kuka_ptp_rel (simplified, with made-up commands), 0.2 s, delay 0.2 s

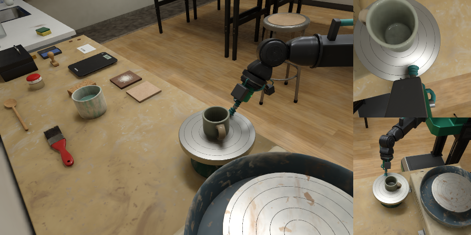R joints -43 91 88 122 21 -60 -56, 583 585 112, 16 58 -80, 98 0 20, 40. Torso joints 629. Camera 232 1005 560, 64 -44 -63, -63 -77 -11

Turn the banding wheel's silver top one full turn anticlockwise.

PTP_REL {A1 -0.50, A2 0.39, A3 19.3, A4 19.1, A5 -3.10, A6 -3.05, A7 -1.02}
